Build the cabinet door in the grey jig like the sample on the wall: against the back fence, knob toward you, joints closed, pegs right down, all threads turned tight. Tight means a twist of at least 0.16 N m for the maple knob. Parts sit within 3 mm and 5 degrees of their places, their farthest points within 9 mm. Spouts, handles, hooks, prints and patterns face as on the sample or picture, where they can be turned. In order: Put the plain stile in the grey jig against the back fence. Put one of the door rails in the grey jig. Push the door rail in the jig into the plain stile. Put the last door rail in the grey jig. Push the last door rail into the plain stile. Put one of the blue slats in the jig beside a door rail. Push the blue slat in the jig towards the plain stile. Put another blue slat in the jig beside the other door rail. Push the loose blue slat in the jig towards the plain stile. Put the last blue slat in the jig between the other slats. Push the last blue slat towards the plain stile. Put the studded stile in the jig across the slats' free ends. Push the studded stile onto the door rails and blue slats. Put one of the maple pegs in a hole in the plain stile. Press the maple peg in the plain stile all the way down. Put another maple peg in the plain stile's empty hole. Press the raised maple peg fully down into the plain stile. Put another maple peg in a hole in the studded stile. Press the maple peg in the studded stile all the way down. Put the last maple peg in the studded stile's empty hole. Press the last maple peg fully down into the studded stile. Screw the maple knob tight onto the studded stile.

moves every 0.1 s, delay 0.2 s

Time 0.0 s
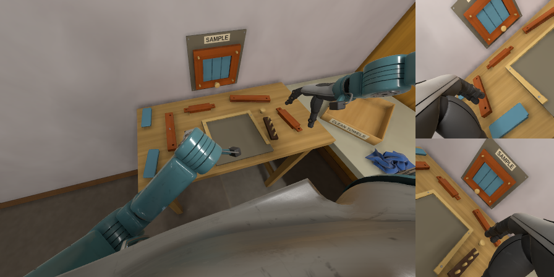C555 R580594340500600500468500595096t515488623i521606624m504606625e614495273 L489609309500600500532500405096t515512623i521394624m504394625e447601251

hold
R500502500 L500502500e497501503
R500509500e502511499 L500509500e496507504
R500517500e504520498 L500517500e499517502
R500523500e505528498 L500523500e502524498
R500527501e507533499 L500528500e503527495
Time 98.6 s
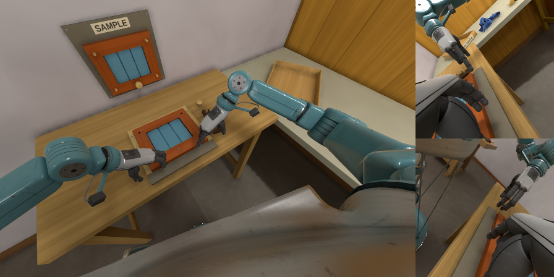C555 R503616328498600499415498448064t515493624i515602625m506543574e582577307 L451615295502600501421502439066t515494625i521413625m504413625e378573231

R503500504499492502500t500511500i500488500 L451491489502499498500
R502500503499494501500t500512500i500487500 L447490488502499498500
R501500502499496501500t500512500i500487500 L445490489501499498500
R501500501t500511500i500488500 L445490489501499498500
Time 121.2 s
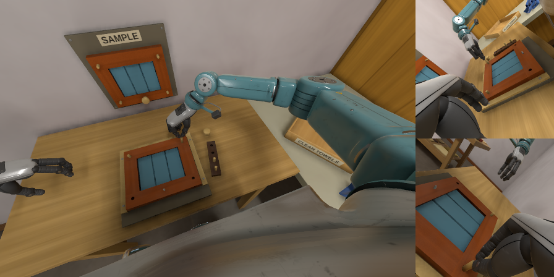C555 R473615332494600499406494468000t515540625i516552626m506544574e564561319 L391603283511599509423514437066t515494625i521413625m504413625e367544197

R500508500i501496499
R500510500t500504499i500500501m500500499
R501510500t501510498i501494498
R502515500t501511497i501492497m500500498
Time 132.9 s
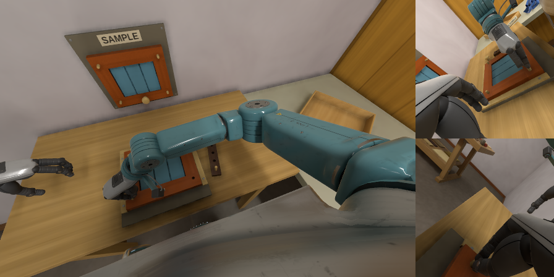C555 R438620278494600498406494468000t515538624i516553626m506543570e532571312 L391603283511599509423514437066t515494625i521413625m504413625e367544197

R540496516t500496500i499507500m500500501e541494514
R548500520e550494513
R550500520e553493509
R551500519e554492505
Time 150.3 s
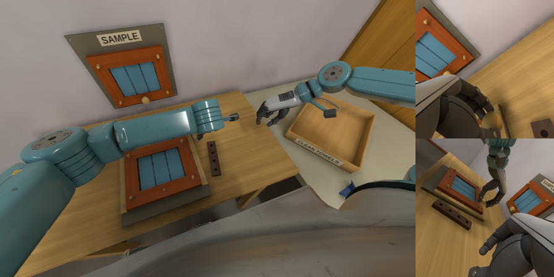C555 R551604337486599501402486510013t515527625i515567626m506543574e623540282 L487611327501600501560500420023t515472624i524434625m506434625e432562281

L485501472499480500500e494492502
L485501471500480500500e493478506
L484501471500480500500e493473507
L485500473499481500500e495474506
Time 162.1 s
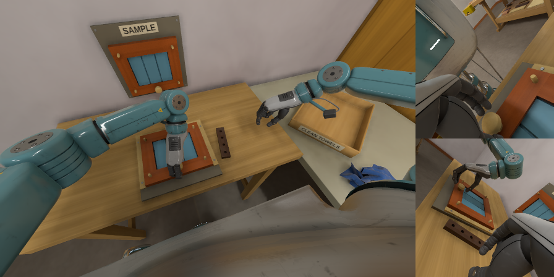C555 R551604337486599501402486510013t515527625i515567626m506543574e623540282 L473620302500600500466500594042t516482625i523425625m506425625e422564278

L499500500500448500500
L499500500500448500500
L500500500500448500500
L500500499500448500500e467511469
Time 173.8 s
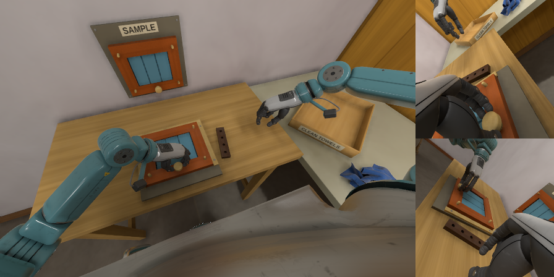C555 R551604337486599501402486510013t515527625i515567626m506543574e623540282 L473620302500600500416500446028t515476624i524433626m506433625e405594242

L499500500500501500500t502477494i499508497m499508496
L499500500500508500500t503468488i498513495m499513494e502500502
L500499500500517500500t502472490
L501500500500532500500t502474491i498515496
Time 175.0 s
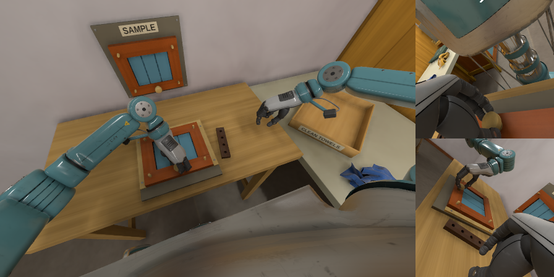C555 R551604337486599501401486510013t515527625i515567626m506543574e623540282 L473620302500600500441500581023t515472624i524434625m506435625e414573271

L500500500500552500500e533464525
L499500500500552500500
L499500500500552500500
L500500500500552500500
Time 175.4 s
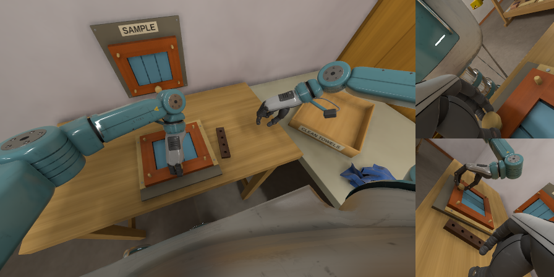C555 R551604337486599501401486510013t515527625i515567626m506543574e623540282 L473620302500600500505500600023t515472624i524434625m506434625e428559281

L500500500500552500500
L500500500500552500500
L500500500500552500500e503498501
L500500500500551500500e496501499
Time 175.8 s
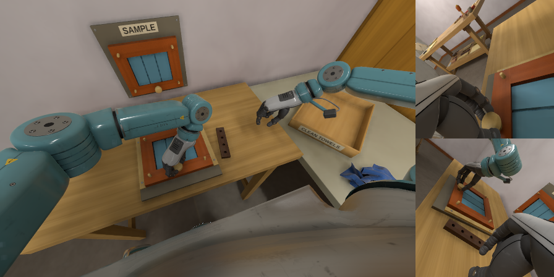C555 R551604337486599501402486510013t515527625i515567626m506543574e623540282 L473620302500600500574500567023t515472624i524434625m506435625e436554284

L499500500500551500500e491502499
L499501500499552500500t500486496i499507498e485504497
L499501500499552500500e479508495
L500500501500551500500
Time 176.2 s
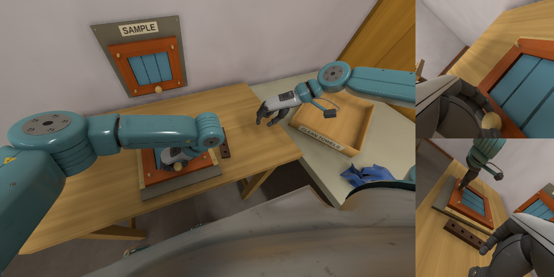C555 R551604336486599501402486510013t515527625i515567626m506543574e623540282 L473620302500600500600500497023t515472624i524434625m506435625e432555283

L500500501500551500500e477475501
L500501501500552500500
L499501501499552500500t501484496e468475495
L499500501499552499500
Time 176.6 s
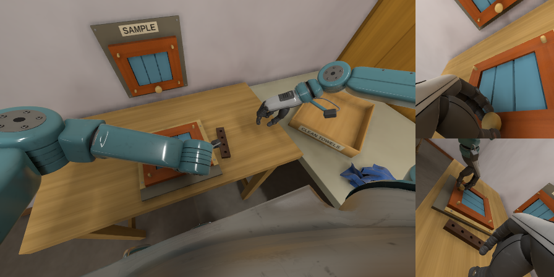C555 R551604337486599501402486510013t515527625i515567626m506543574e623540282 L473620302499600500562501421023t514473624i524435625m506435625e422548283

L499501501499551499500e461479487
L500501501500551500500
L500501501500552500500
L499501501499552499500e465487479
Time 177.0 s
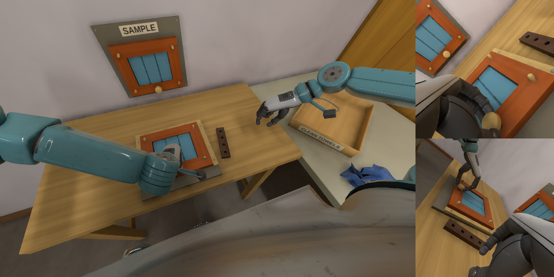C555 R551604337486599501402486510013t515527625i515567626m506543574e623540282 L473620302499600500499500400023t515473624i524435625m506435625e407539278

L499501501499550499500e467498478
L499501501499538499500e477500484
L500501502500524499500e491498493
L500501502500512499500
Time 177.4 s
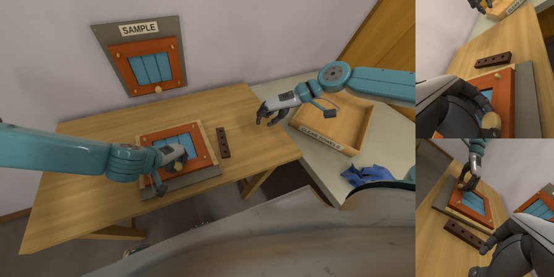C555 R551604336486599501402486510013t515527625i515567626m506543574e623540282 L473620302499600500435499424023t515472624i524434625m506434625e395535271

hold
hold
Lt500489497i499505499m500505498e499506499
L500501502499498500500t500496499i500502499m500502499
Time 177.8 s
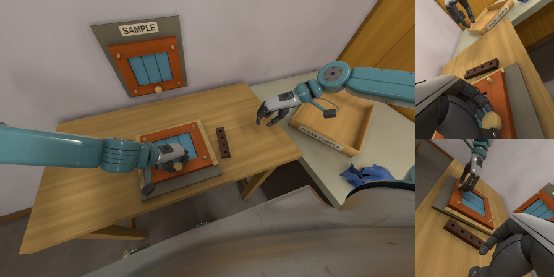C555 R551604337486599501402486510013t515527625i515567626m506543574e623540282 L473620302499600500427500432023t515472624i524434625m506434625e395534270

Lt500501500i500499500m500499500
L500501501500497500500t500501500i500499500m500499500e497507498
L500501501500491499500t500501500i500498500m500498500e495518495
L500500501500483499500t500502500i500497500m500497500
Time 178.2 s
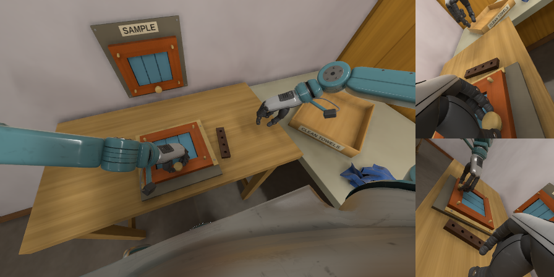C555 R551604336486599501402486510013t515527625i515567626m506543574e623540282 L473620302499600500429499430026t515474624i524433625m506433625e394536270

L500500500500468500500t500505500i500494500m500494500
L501500500500455500500t500508500i500494500m500493500e515532507
L501500500500449500500t500506500i500495500
L501499500501448500500t500503500m501497500e536526518
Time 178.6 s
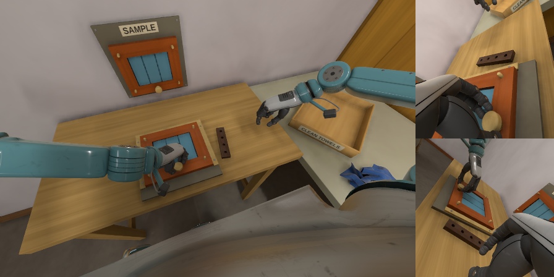C555 R551604337486599501402486510013t515527625i515567626m506543574e623540282 L473620302500600499475499403039t515480624i524427625m506427625e395548270

L501500500501447501500
L501500500500447501500e544519518
L501500499500448500500e546503520
L501500499500448501500e545488520
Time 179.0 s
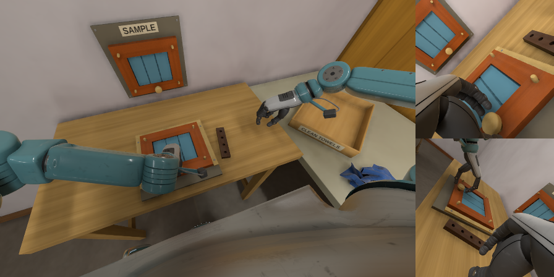C555 R551604337486599501401486510013t515527625i515567626m506543574e623540282 L473620302500600499541499409042t515482624i524425625m507425625e411558276

L500499500500448501500e540494514
L500499500500448501500e533503507
L500500500500448501500e528501505
L500499500500448501500e524495505
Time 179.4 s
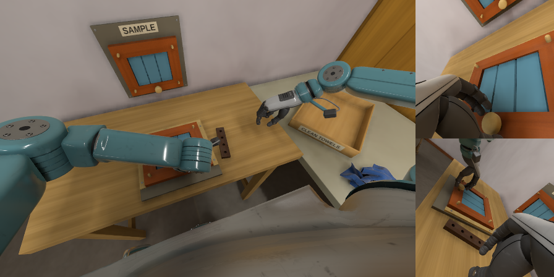C555 R551604336486599501401486510013t515527625i515567626m506543574e623540282 L473620302500600499593500464042t515482624i524425625m507425625e427557282

L501500500501448500500e517496503
L501500500501448500500e511501501
L500500500500448500500
L499500500500449500500e498505499
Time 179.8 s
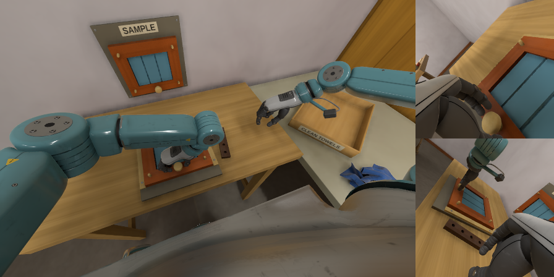C555 R551604337486599501402486510013t515527625i515567626m506543574e623540282 L473620302500600500592500540042t515482624i524425625m507425625e435556283

L499500500500449500500
L500500500500448500500
L500501500500448500500e479505495
L499500500500448500500
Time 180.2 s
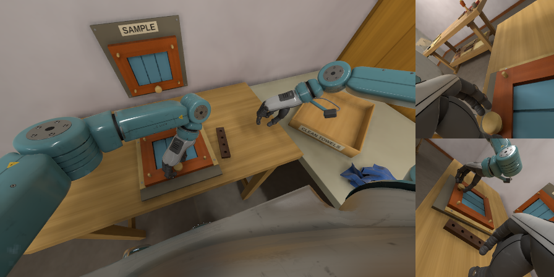C555 R551603336486599501402486510013t515527625i515567626m506543574e623540282 L473620302500600500528500596042t515482624i524425625m507425625e433559282

L499499500500449500500e465503490
L500500500500449500500
L500500500500448500500
L499501499500448500500e457514476
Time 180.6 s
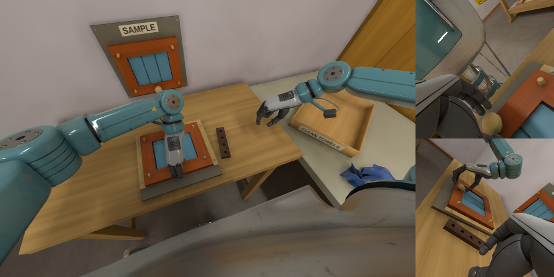C555 R551604337486599501402486510013t515527625i515567626m506543574e623540282 L473620302500600500462500593042t515482624i524425625m507425625e419561278

L499500500500448500500
L500500500500448500500
L500500500500448500500
L500501499500450500500
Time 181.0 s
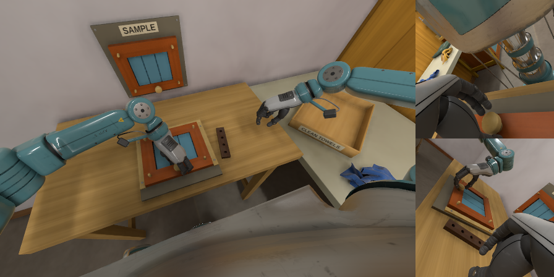C555 R551604336486599501402486510013t515527625i515567626m506543574e623540282 L473620302499600500408500539042t515482624i524425625m507425625e401565268

L500500499500458499500e479505477
L501499499500466499500e488514480
L501500500500470500500e498528478
L503500500500474500500e515552471
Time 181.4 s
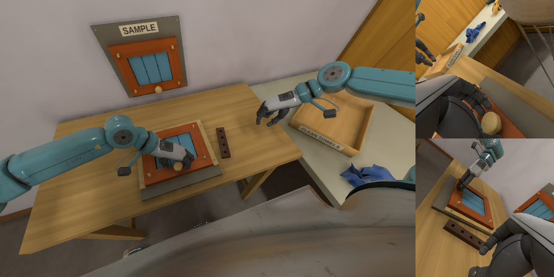C555 R551604337486599501402486510013t515527625i515567626m506543574e623540282 L473620302500600500403500477042t515482624i524425625m507425625e391568258

L502500500500479500500e532566464
L498501500500483500500e537558467
L497502500500490501500
Le508509494
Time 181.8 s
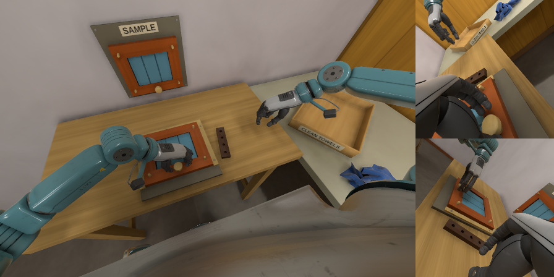C555 R551604337486599501402486510013t515527625i515567626m506543574e623540282 L473620302501600500415500447042t515482624i524425625m507425625e401591244

hold
L500500500
L500500500t500495500i500503500m500503500
L500500501500501500500t500490500i500509500m500509500e503503500
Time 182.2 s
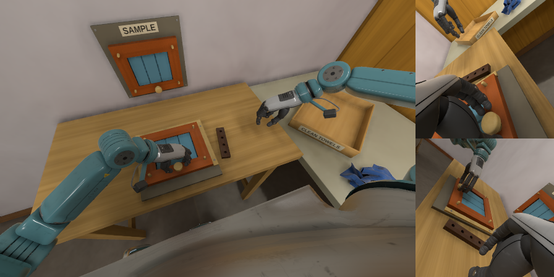C555 R551604337486599501402486510013t515527625i515567626m506543574e623540282 L473620302500600500417500445042t515482624i524425625m507425625e403593243

L499500501t500488500i500511500m500511500e504504499
L500500500500501500500t500496500i500505500m500504500e503503499
Lt501491498i499502499m500502499
L500500500t502479493i498507497m499507496
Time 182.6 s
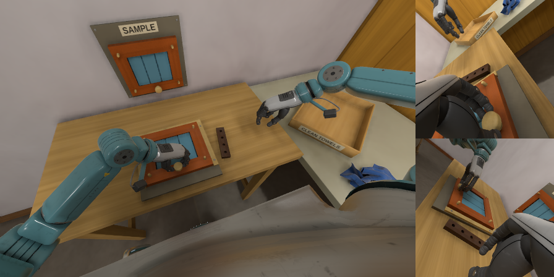C555 R551604336486599501402486510013t515527625i515567626m506543574e623540282 L473620302500600500416500446026t515474625i524433625m507433625e404594242

Lt503468487i498513495m499513494
Lt503471488i498514496
Lt503471488i498516496m500514495
hold
L500499501500502500500
L500500501500509500500e503500503
L500500500500520500500
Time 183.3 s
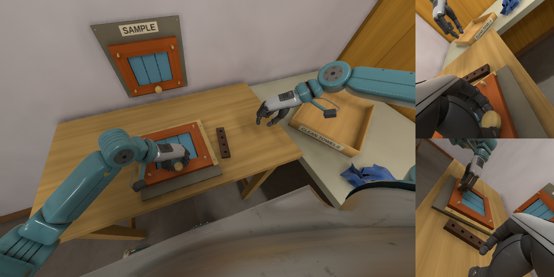C555 R551604336486599501402486510013t515527625i515567626m506543574e623540282 L473620302500600500416500446022t515470624i524433625m507434625e404594243

L501500500500535500500t502473489i498515495
L501500500499547500500
L500500500499552500500t502474490i498514496m499512495
L500500500500552500500
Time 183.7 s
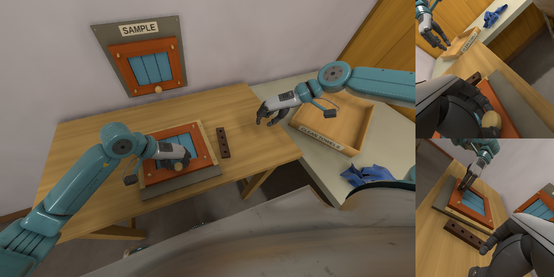C555 R551604337486599501401486510013t515527625i515567626m506543574e623540282 L473620302500600500402500482022t515471624i524433625m507434625e405589251

L500500500500552500500
L501500499500552500500e519467539
L501500499500552500500e517456540
L500500500500552500500e522453537
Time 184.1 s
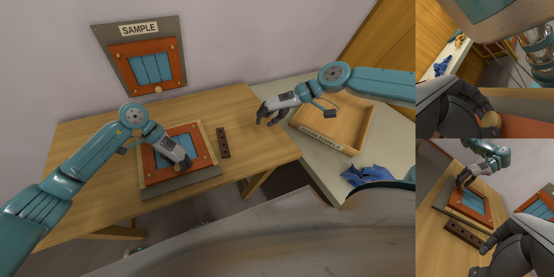C555 R551604336486599501401486510013t515527625i515567626m506543574e623540282 L473620302500600499417500556022t515471624i524433625m506434625e413578267

L500500500500552499500e529458531
L500500500500552499500e532464524
L499500500500551500500
L499500500501551500500t502475491
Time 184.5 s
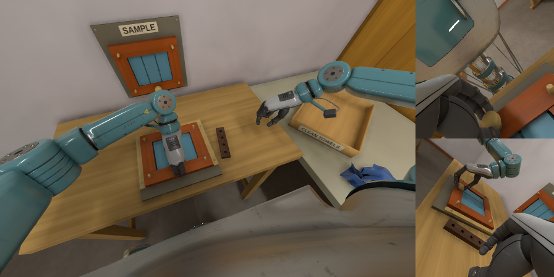C555 R551604337486599501401486510013t515527625i515567626m506543574e623540282 L473620302500600500489500599022t515471624i524433625m506434625e425560280

L499500500500552500500
L499500500500552500500
L499500500500552500500
L499500500500552500500e502498500
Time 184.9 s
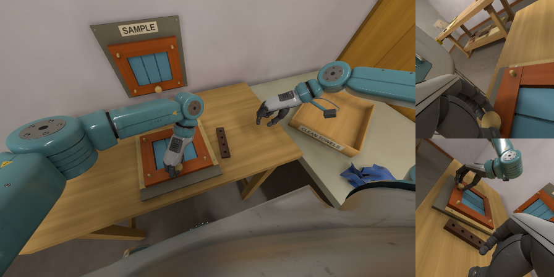C555 R551604336486599501402486510013t515527625i515567626m506543574e623540282 L473620302500600500553501585022t514471624i523434625m506434625e435555283

L499500501500552500500e495504498
L499500501500551499500i499512496m500511496e489504498
L499501500500551499500e483504497
L499501500500552500500e477510494
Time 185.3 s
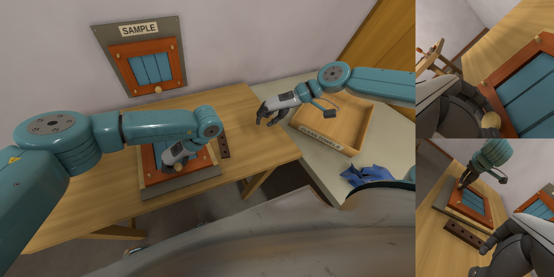C555 R551604337486599501402486510013t515527625i515567626m506543574e623540282 L473620303500600500599500514022t514471624i524434625m506434625e434555283

L499500501500552500500e476493498
L499500501500552499500e476471502
L499501501500552499500t503475491i498511496
L499501501500551499500m500510496e468475495
